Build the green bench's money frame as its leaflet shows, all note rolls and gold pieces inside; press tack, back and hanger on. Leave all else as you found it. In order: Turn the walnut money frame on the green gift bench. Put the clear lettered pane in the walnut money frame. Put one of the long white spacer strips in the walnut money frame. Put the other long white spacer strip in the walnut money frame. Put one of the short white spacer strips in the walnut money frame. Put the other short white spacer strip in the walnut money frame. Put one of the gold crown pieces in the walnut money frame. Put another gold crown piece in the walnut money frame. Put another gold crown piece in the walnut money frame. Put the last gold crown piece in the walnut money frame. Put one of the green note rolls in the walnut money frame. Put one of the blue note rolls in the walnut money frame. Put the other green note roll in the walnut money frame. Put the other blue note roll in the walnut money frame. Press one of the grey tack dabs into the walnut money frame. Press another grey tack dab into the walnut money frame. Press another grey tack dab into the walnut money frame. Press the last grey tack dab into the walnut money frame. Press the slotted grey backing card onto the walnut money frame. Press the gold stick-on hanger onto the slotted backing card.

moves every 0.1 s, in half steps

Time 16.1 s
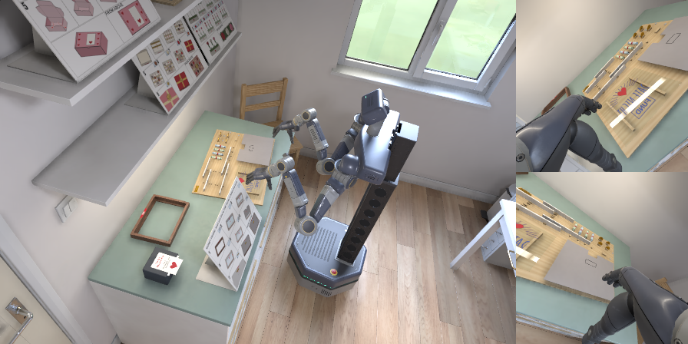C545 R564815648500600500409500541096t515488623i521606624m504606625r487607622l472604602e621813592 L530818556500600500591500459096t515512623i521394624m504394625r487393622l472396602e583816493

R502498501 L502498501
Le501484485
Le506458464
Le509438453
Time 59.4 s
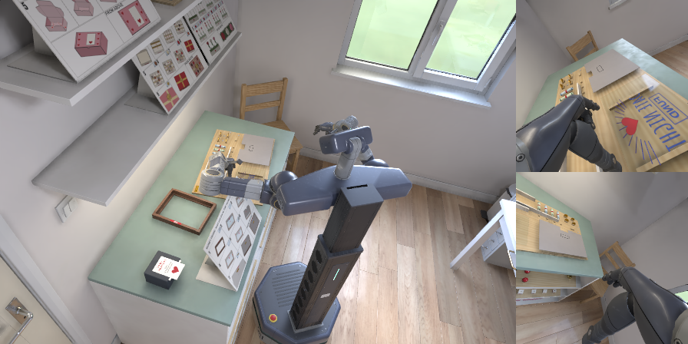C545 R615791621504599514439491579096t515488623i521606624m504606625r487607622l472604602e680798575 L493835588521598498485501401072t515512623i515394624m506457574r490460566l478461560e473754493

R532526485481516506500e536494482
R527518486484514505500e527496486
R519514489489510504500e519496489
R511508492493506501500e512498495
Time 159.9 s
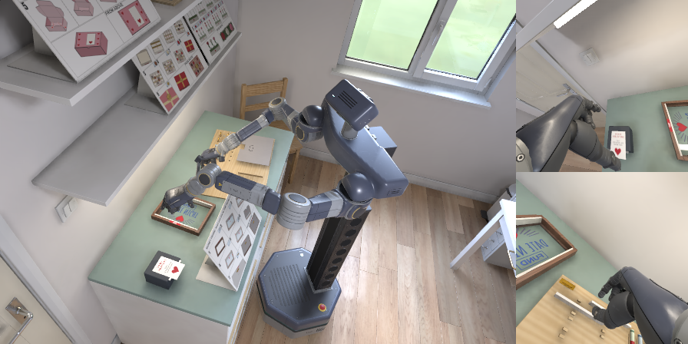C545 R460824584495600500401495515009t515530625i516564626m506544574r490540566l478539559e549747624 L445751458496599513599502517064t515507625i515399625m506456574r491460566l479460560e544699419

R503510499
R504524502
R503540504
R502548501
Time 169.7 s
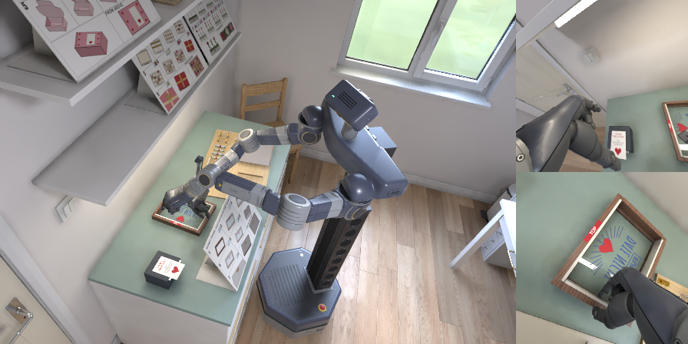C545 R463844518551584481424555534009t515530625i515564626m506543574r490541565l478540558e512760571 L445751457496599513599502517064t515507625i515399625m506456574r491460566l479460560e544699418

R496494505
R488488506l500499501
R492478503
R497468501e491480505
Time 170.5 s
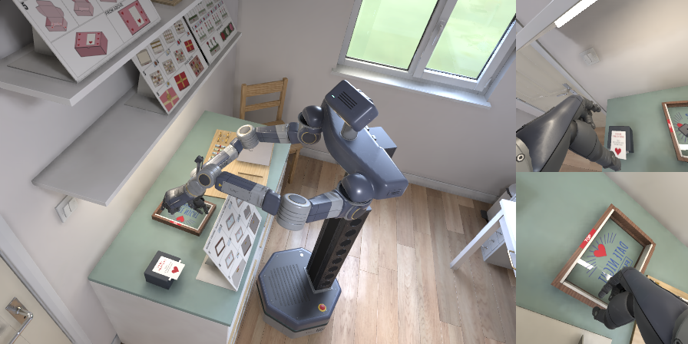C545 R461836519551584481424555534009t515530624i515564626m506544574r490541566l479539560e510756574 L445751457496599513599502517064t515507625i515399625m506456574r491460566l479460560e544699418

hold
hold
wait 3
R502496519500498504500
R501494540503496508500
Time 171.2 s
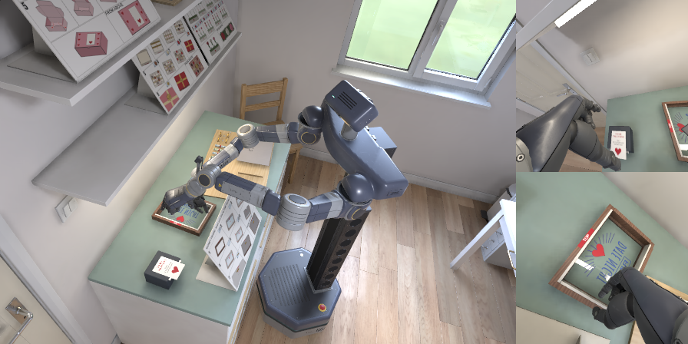C545 R461836522550585482422553533009t515530624i515564626m506544574r490541566l479539560e510756575 L445751457496599513599502517064t515507625i515399625m506456574r491460566l479460560e544699418

R499492568505494513500 L504498502
R500490589505494518500e527492575
R501490602504492520500e534488582
R499492606506492520500e542490580
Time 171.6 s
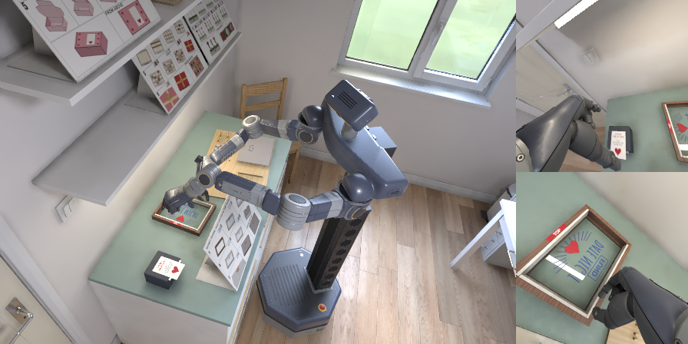C545 R460834542539591487414541531009t515530624i515564626m506544574r490541566l479539560e516754591 L445751458496599513599502517064t515507625i515399625m506456574r491460566l479460560e544699418

R499494606506492520500e548492576
R499494606506492520500e552496569
R499496606506492520500e556496564
R502498605506492520500e559496559
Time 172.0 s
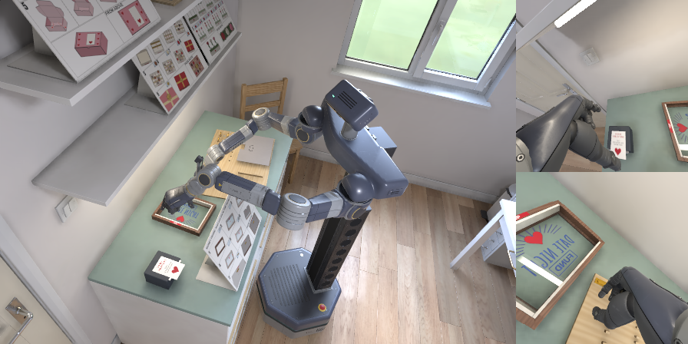C545 R458834565525597493407526527009t515530624i515564626m506544574r490541566l479539560e528753607 L445751458496599513599502517064t515507625i515399625m506456574r491460566l479460560e544699418

R501500606506492520500e559496552
R499502606505492522500e561500544
R500504604503492521500e562502538
R500506604503492521500e558502532
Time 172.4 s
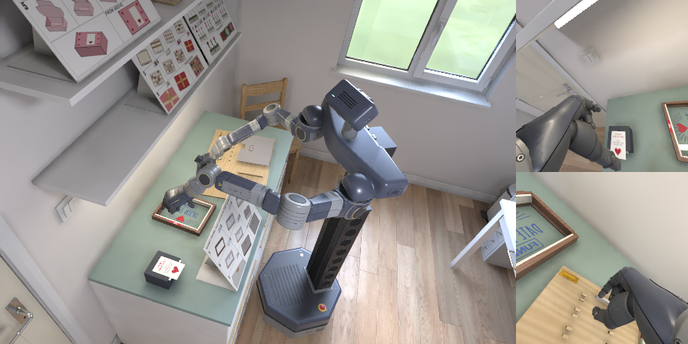C545 R457835589509600497403510521009t515530624i515564626m506544574r490541566l479539560e543752618 L445751458496599513599502517064t515507625i515399625m506456574r491460566l479460560e544699418

R501506602504492520500e550500526
R499506595504492520500e542500520
R500504575503494517500
R501502549502496510500
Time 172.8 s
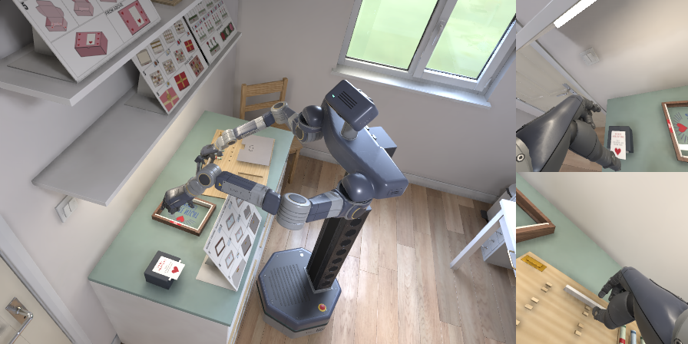C545 R456836608496600500401496516009t515530624i515564626m506544574r490541566l479539560e553752623 L445751458496599513599502517064t515507625i515399625m506456574r491460566l479460560e544699419

R502500523502498505500
hold
hold
hold
hold
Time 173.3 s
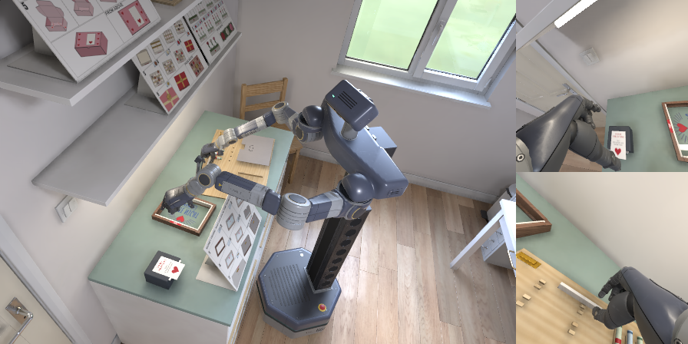C545 R456837610495600500401495515009t515530624i515564626m506544574r490541566l479539560e554752624 L445751458496599513599502517064t515507625i515399625m506456574r491460566l479460560e544699418

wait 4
R502498496
hold
hold
R504498497
hold
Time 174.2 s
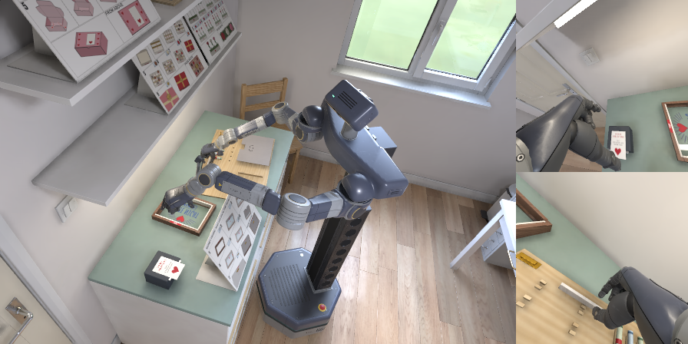C545 R456837609495600500401495516009t515530624i515564626m506544574r490541566l479539560e554753623 L445751458496599513599502517064t515507625i515399625m506456574r491460566l479460560e544699419

hold
R501508498
R497518496
R497524496
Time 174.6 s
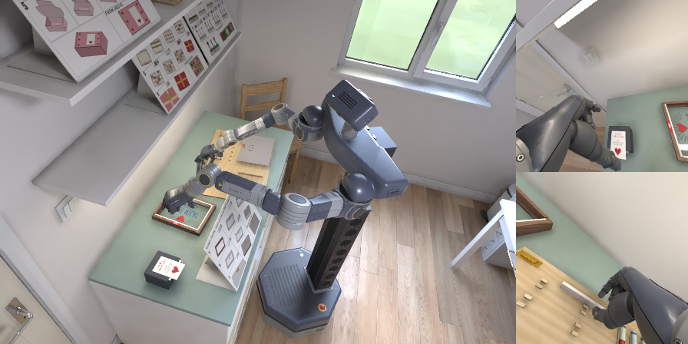C545 R456840609495600500401495515009t515530624i515564626m506544574r490541566l479539560e553754623 L445751458496599513599502517064t515507625i515399625m506456574r491460566l479460560e544699419

R499524497
R501522498
R501516498
R501508498
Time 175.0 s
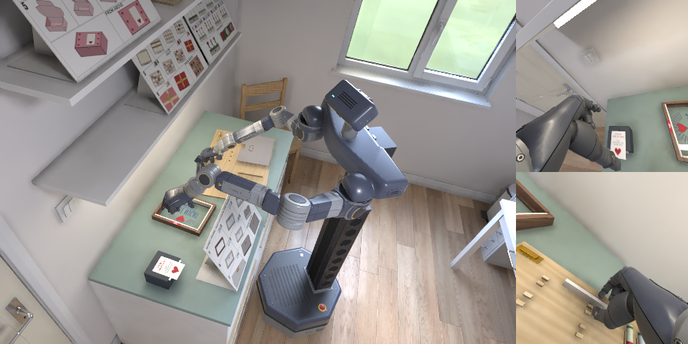C545 R455844609495600500401495515009t515530624i515564626m506544574r490541566l479539560e552757621 L445751458496599513599502517064t515507625i515399625m506456574r491460566l479460560e544699419

hold
hold
Rt501505500i501495500
Ri501494500
Rt500505500i500494500
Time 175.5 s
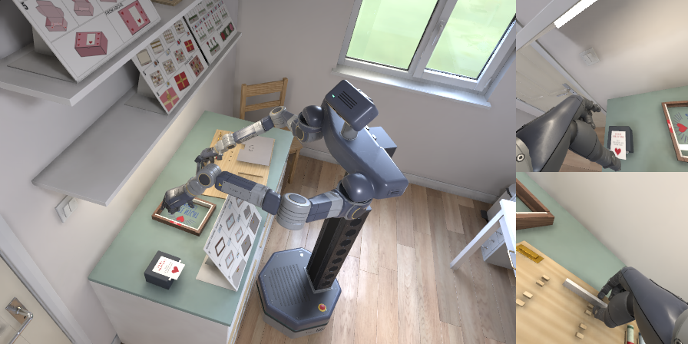C545 R455844609495600500401495516004t515533625i516560626m506544574r490541566l479539560e552757621 L445751458496599513599502517064t515507625i515399625m506456574r491460566l479460560e544699418

Rt500505500i501494500
Rt500505500i501494500
Rt500505500i501494500
Rt500502499i500497499
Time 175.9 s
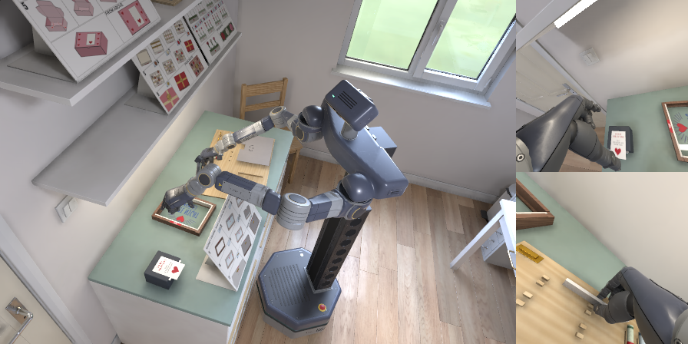C545 R455844609495600500401495516000t515537625i516555627m506544574r490541566l479539560e552757621 L445751458496599513599502517064t515507625i515399625m506456574r491460566l479460560e544699419

Rt501506498i501493497m500500499r500500499l500500499
Rt501509496i501491496m500500497r500500497l501500497
Rt501511496i501494497
R504498497t501510497m500500497r500500497l501501497
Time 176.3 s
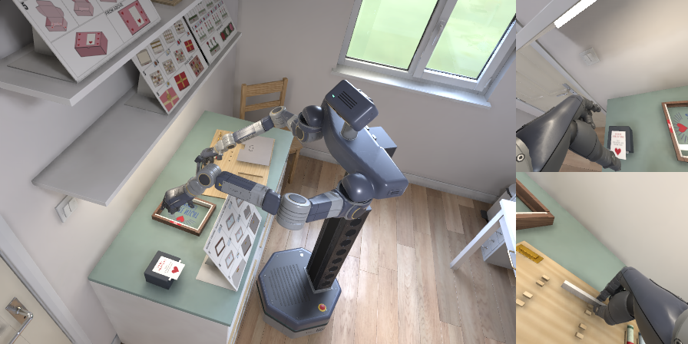C545 R455844609495600500401495516000t515535625i517551625m506544572r490541563l479539557e552757621 L445751458496599513599502517064t515507625i515399625m506456574r491460566l479460560e544699419

Ri501496498m500500497r500500497l501501497
R503496499i501496498m500500497
R503488499t501511497i501496498m500500497r500500497l500500498
R503478499
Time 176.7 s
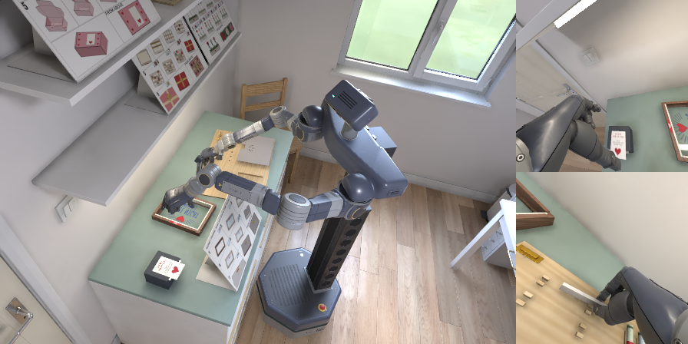C545 R455844609495600500401495516000t515535625i517551625m506544568r490540560l479540554e552757621 L445751458496599513599502517064t515507625i515399625m506456574r491460566l479460560e544699418

R503464499i500496498m500500497r500501497l500500498e498474510
R501454494
R493450481499498502500t502511497i501496498m500500497l500501498
R486450465500496504500i501496498m500501497r499501498
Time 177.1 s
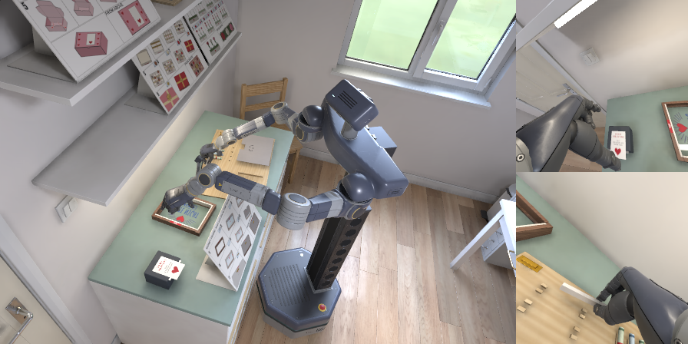C545 R455835607494600500401494515000t515535625i517551625m506544565r490541558l479540552e553752623 L445751458496599513599502517064t515507625i515399625m506456574r491460566l479460560e544699418

R476446447502496505500
R468442432501496507500
R465440424500496509500r500501499l500501499e466492488
R467440425500494509500
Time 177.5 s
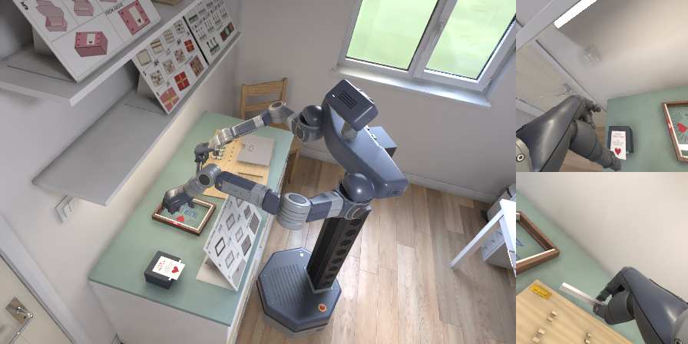C545 R448823594489599501401489512000t515535625i517551625m506545563r490542556l478541551e548751622 L445751458496599513599502517064t515507625i515399625m506456574r491460566l479460560e544699418

R467440425500494509500
R467442425500496509500
R466442422500496509500
R466444422502494510500e447484473
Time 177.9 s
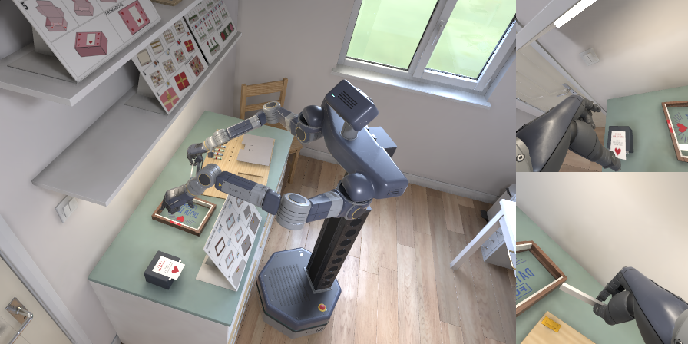C545 R439810577483598500402483508000t515535625i517551625m506545563r490543556l478542551e540749618 L445751458496599513599502517064t515507625i515399625m506456574r491460566l479460560e544699419

R464446421502494510500
R464446421500494509500
R464446421500494509500
R464448421500494509500
